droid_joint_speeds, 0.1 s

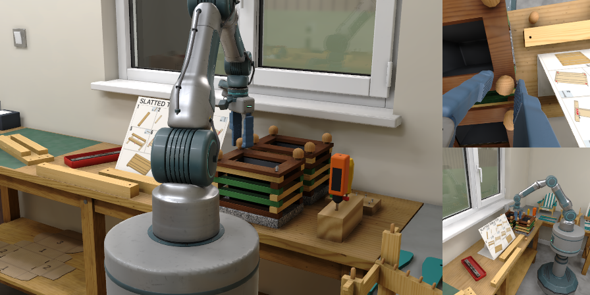R joints 0 30 96 0 53 44, 598 -1 187, 0 0 -100, 69 73 0, 43. Torso joints 133. Base. Camera -1107 -351 647, 94 22 -27, 23 -97 0

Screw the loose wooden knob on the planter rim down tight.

[-0.01, -0.09, 0.15, 0.02, -0.06, -2.23, 0.52, 0.000, 0.000, 0.000, 0.00]
